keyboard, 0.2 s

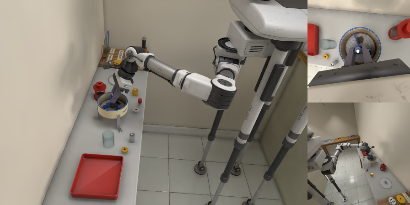R -129 673 844, -41 91 -12, -30 -1 95, 22. Camera 801, 5 63 78, 100 -7 0

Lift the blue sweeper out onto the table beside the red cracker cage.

> r5 x7
